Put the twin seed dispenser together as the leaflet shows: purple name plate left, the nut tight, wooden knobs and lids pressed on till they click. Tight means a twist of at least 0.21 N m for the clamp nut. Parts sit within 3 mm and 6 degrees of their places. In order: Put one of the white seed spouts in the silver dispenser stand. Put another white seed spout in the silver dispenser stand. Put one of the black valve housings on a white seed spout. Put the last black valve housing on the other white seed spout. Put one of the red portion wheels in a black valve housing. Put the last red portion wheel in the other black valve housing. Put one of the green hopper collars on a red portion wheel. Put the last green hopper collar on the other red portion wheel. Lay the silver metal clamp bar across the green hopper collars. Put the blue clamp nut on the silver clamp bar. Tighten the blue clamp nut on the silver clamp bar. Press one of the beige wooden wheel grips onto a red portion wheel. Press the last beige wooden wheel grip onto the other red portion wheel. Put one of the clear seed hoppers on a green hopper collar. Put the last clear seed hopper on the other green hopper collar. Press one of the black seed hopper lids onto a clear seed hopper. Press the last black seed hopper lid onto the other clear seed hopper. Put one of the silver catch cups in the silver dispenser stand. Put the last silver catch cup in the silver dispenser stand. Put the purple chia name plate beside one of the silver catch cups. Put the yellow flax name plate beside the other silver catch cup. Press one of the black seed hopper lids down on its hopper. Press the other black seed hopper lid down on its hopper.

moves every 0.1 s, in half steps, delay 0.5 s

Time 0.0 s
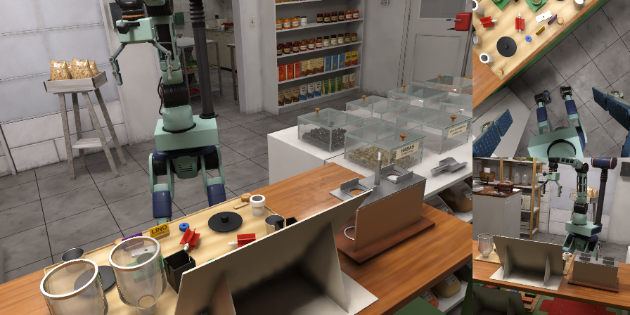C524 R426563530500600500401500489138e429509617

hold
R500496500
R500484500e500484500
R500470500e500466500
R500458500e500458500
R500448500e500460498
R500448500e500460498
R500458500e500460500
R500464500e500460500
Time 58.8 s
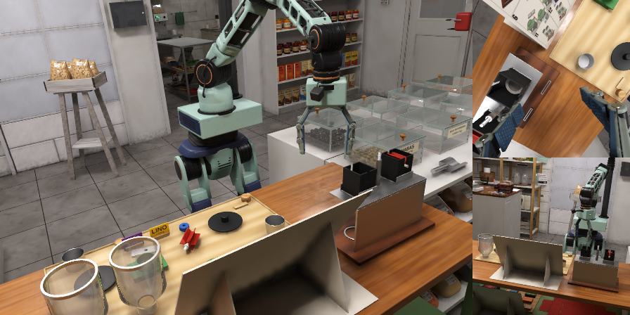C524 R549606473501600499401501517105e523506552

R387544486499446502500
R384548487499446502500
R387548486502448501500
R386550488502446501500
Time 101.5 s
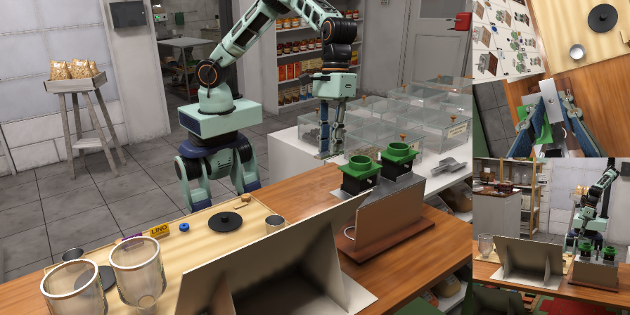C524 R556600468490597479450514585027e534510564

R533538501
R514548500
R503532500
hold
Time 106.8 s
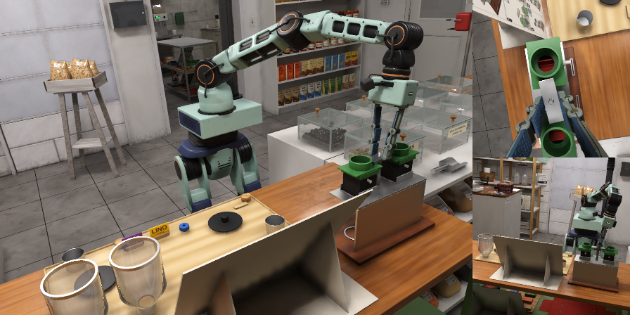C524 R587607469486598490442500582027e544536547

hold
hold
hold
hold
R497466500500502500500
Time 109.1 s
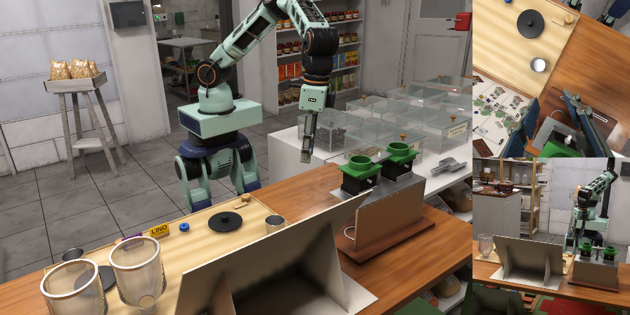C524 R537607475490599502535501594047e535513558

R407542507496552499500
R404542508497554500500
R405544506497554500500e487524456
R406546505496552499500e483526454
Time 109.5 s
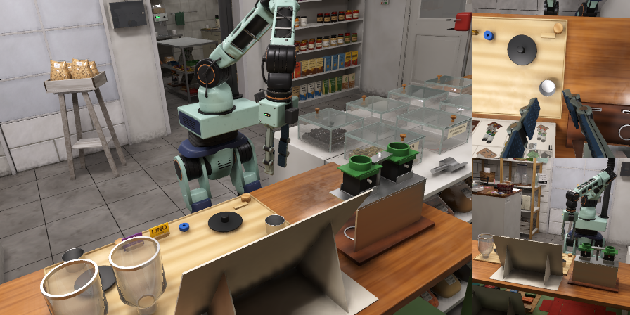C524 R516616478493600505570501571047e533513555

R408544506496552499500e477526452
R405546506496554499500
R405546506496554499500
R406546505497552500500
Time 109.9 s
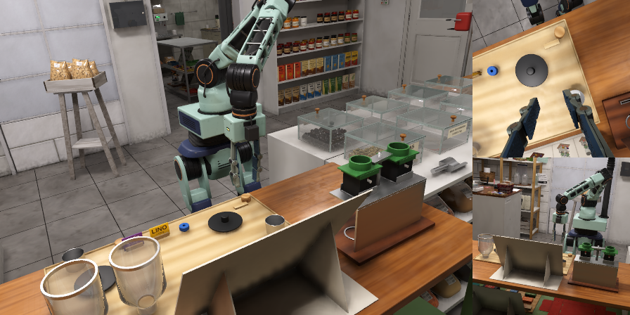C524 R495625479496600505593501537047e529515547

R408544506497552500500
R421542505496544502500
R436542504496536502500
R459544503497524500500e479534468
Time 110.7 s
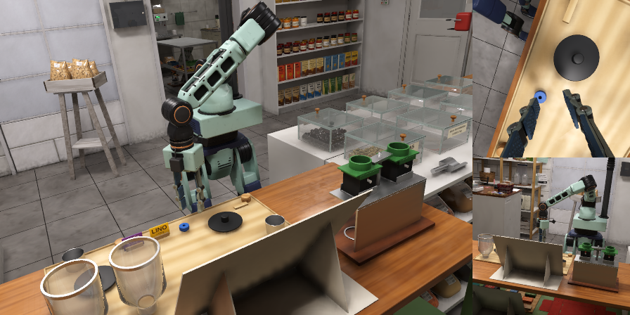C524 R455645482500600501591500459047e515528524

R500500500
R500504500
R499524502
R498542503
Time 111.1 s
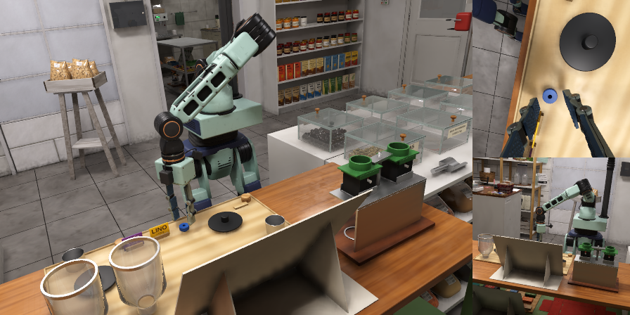C524 R449654482500600500586500449047e511534519

R496532502
R500510500
hold
R500500500500500500460
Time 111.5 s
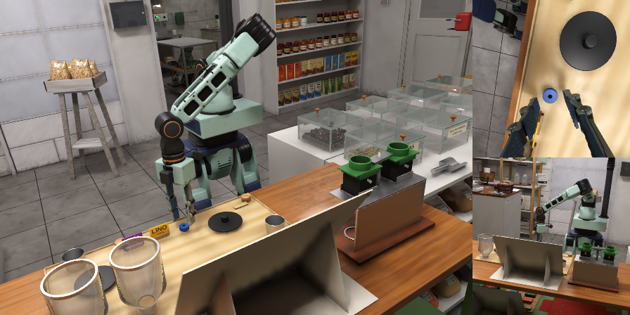C524 R449654482500600500586500449047e511534519

R500500500500500500460
R500500500500500500460
R500500500500500500462
hold
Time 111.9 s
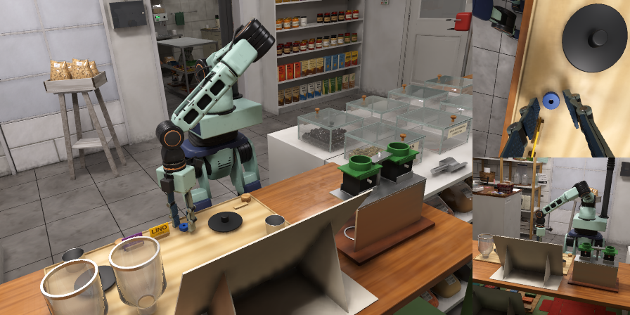C524 R449660482500600500586500449047e510537517

hold
hold
hold
R502468501500498500500
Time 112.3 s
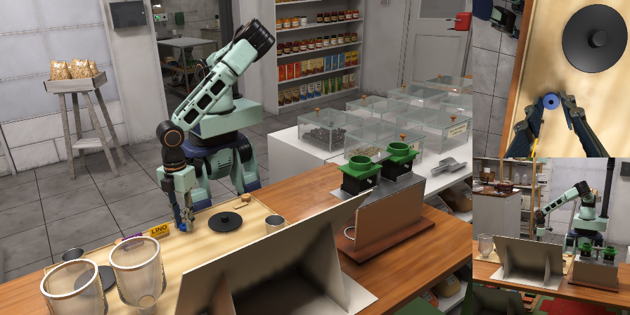C524 R449660483500600500586500449028e510537517

R503438502500494500500
R510434503500482500500e513462526
R516448502500468500500
R526460501502456501500
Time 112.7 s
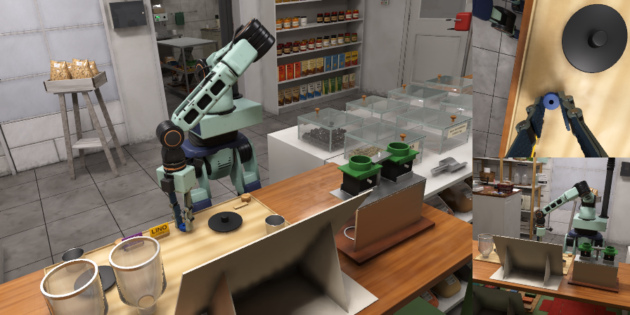C524 R449660482500600500586500449027e510537517

R529466504502450501500
R529472504501446498500
R529476504501446498500
R529476504500446500500
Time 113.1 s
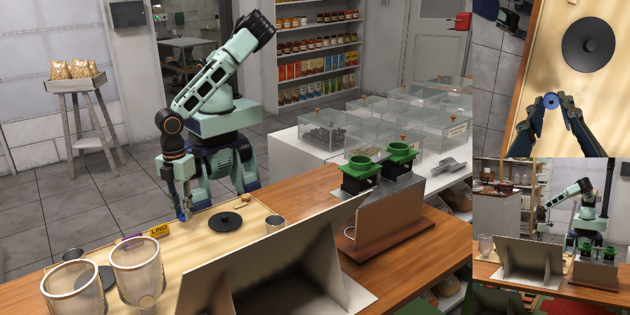C524 R450650483500600499589500455027e512531521

R530476502500446500500
R529478504500446500500e506476526
R529478504502446501500
R532476503502446501500
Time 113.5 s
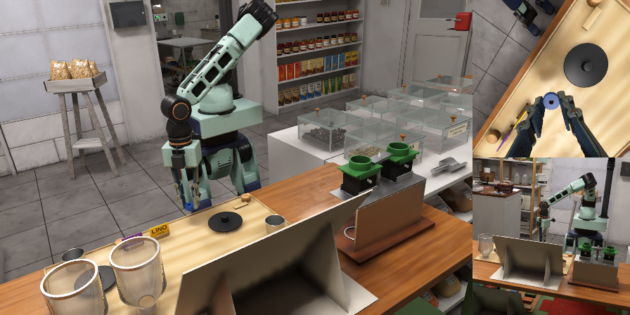C524 R456642483500600500600500490027e514523527

R530476502500446500500
R529478504500444500500
R529478504501444498500
R532476503501446498500
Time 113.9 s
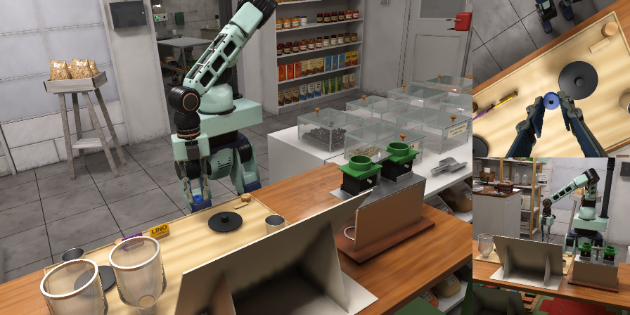C524 R462637484500600499595500532027e515516533

R530476502500448500500
R529476504500446500500
R529478504500446500500
R530478502500446500500
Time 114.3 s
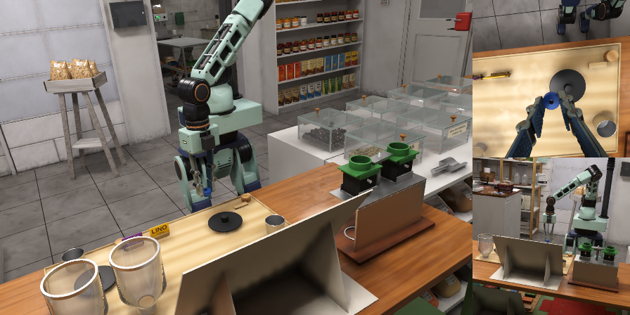C524 R469632485500600500573501568027e514510539

R529476504500446500500
R531476505501446498500
R531478505501446498500e492482521
R530476502500444500500
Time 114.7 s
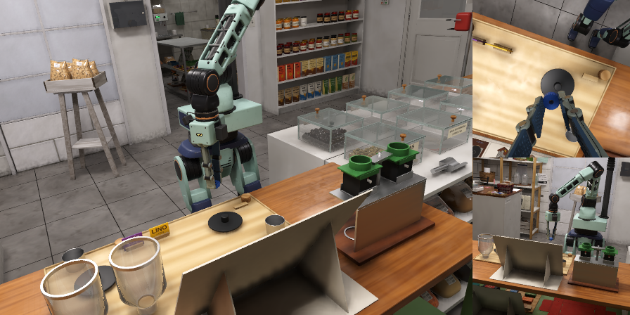C524 R476627486500600500539500592027e512503545

R530476502500444500500
R529478504500446500500
R529478504500446500500
R529476504502446501500
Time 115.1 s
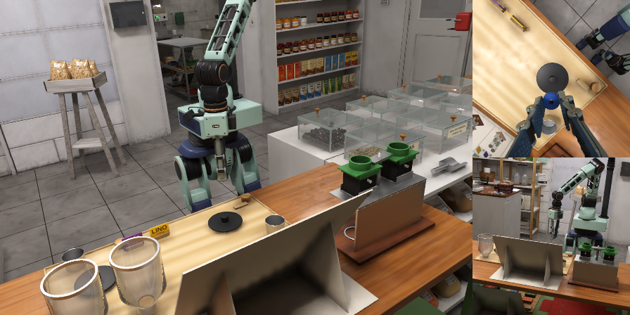C524 R482622486500600500498500600027e509498551

R529476504502446501500
R530478502500446500500
R530476502500446500500
R529476504501446498500
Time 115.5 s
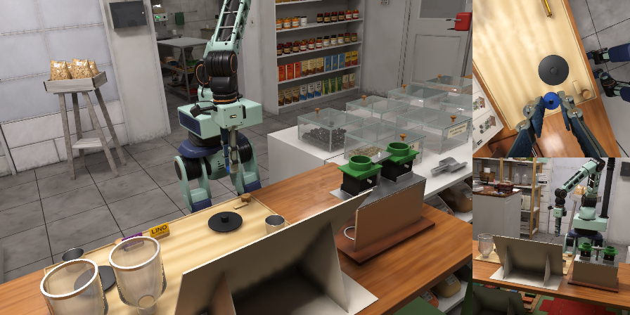C524 R489616487501600500456501590027e507494556

R529478504501446498500
R529478504500448500500
R529476504500446500500
R529478504500446500500
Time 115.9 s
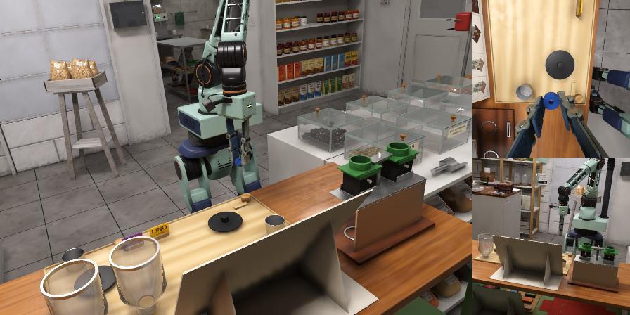C524 R496611488500600500423500564027e503491560

R529478504500446500500
R529478504500448500500
R526480501500454500500
R520484502500464500500
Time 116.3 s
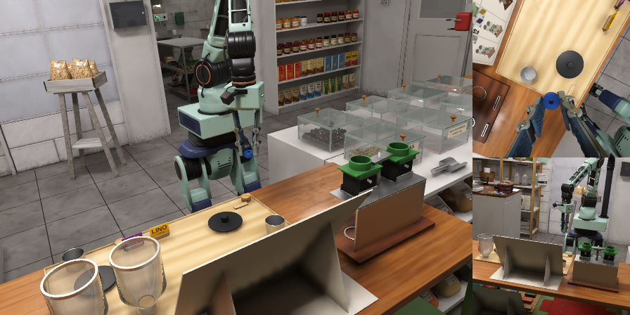C524 R502606488500600500404500527027e500489563

R514488500500474500500
R507494500501486498500
hold
R500502500500500500500
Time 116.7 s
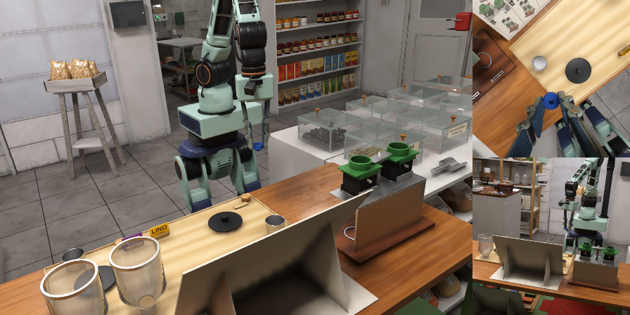C524 R509601489500600500401500486027e498488565

hold
R503500500500498500500
R515498496500484500500
R533496491500468500500
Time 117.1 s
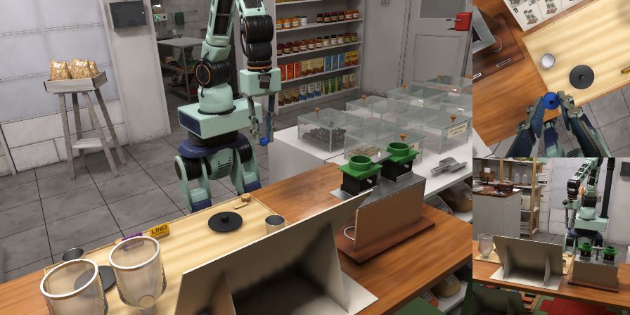C524 R512598489500600500406500465027e497487566

R546494486499456502500e522510489
R553496484500448500500
R558494484500444500500
R559494483500442500500
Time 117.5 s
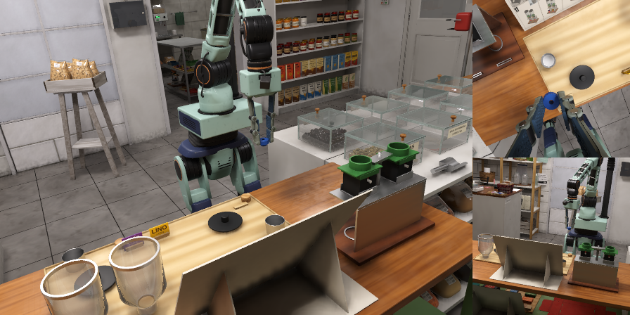C524 R512598489500600500407500465027e497487566

R559494483498442499500
R556494483498444499500
R556494483500444500500
R559494483500442500500
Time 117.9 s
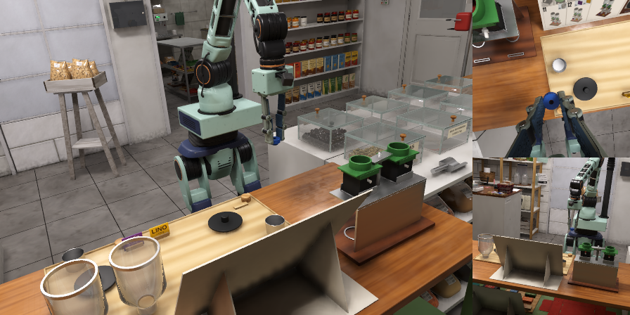C524 R522597487500600500422500437027e501489563

R559496483500442500500
R558494484500442500500
R559494483498444499500
R559494483498444499500
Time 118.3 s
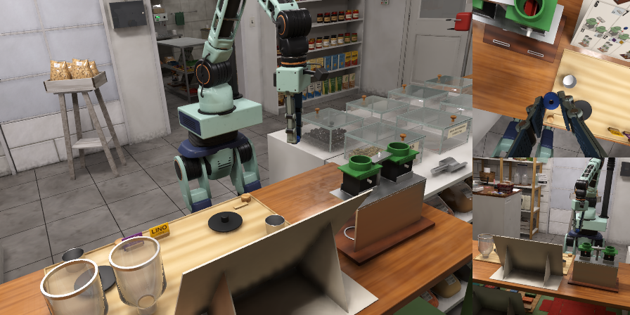C524 R534596483500600500457500410027e505492559

R558494484500444500500
R558494484500442500500
R559496483500442500500
R559494483500442500500e527536475
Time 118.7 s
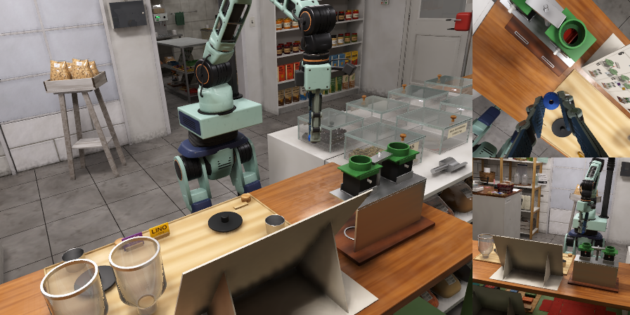C524 R547595480499600500500500400027e509497553

R557494482498442499500e529538476
R558494484498444499500
R558494484500444500500
R558498484501446498500
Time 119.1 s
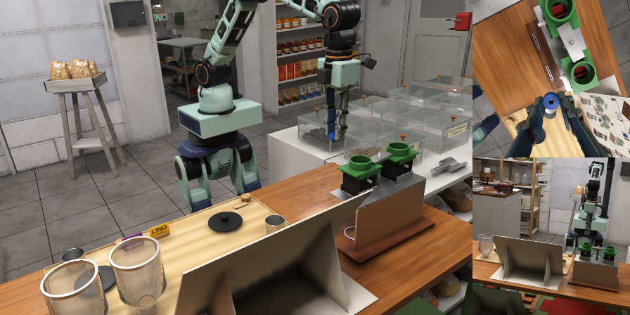C524 R560593476499600500543501410027e514503547

R550506484501452498500
R541514487498460499500
R526528491498474499500
R512538496500488500500
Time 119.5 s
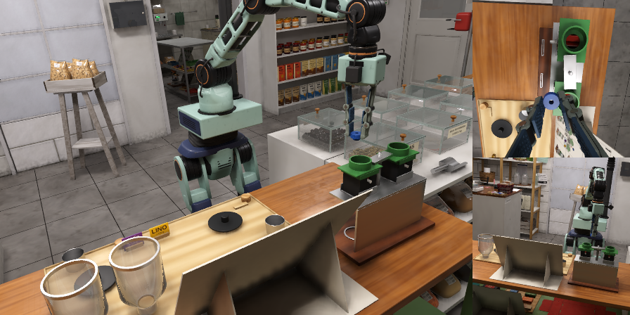C524 R573592472499600499578501437027e520512541

R504528498500494500500
hold
hold
hold
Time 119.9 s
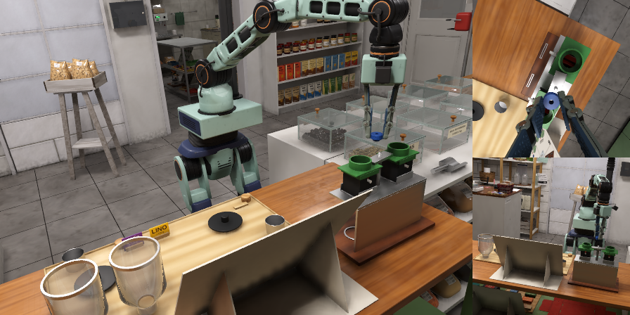C524 R584593469499600500595501470027e526524535

R500500500
R502504501
R505508503501500498500
R505510503
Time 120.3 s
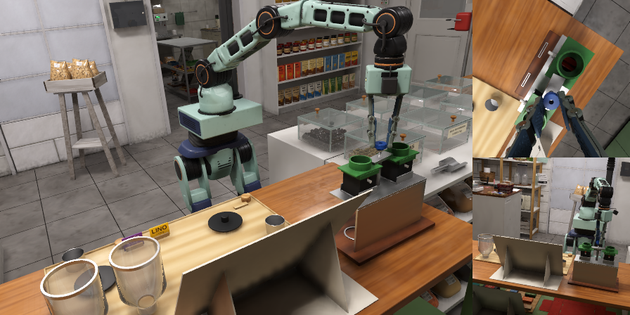C524 R586598468499600500597501476027e527527534

R502508501
R500508500
R500508500
R500508500502500501500
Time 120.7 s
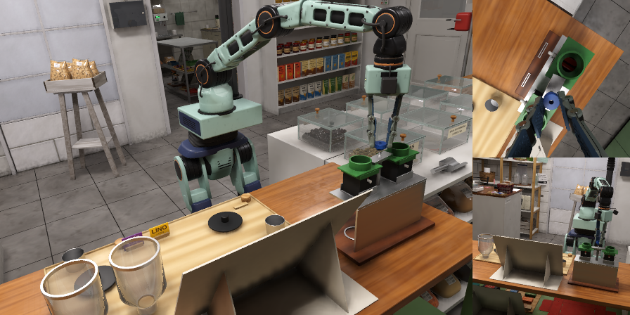C524 R586599469499600500597500476027e527527534

R500512500
hold
hold
hold
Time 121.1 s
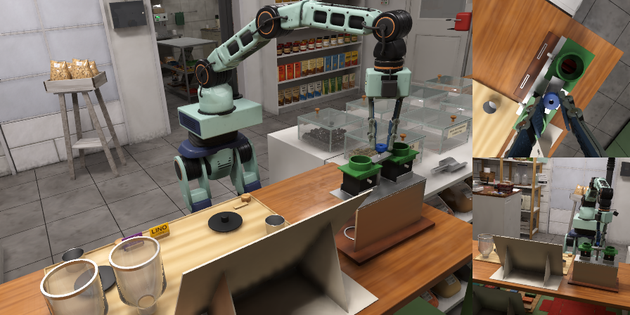C524 R587601469500600500597500476027e527527534

R502500501
hold
hold
R502502501
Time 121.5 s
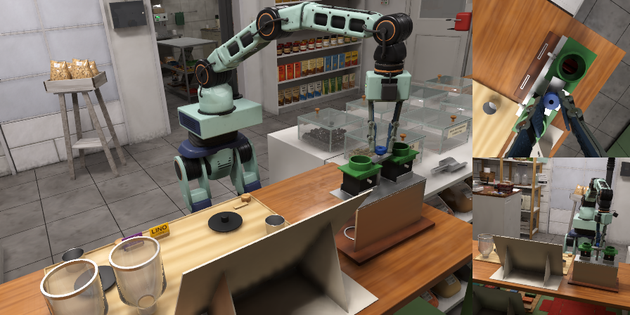C524 R586602469499600501597501476027e528528533

R502504501501508498500
R502502501501544498500
R503500500500584500500
R502500501498602499500
R502500501498604499500
